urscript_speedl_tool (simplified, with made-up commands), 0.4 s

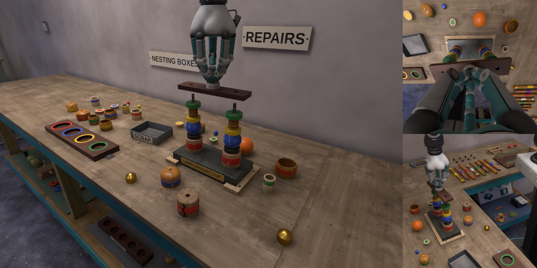R 26 118 548, 0 100 0, -4 0 -100, 2, tips 0 -9 146, 10 -3 147, 6 8 147, -5 8 146, -8 -3 148. Base. Camera 387, 0 45 89, 100 1 0

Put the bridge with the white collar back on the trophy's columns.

speedl(in_tool([-0.003, -0.002, 0.010, -0.02, -0.01, 0.02]), a=5)
rq_move(255)
set_thumb([0.000, 0.000, 0.000])
set_index([0.003, 0.000, 0.000])
set_middle([0.000, -0.003, -0.001])
set_ring([0.000, 0.000, 0.000])
set_little([0.000, 0.000, 0.000])
set_base([0.000, 0.000, 0.000])
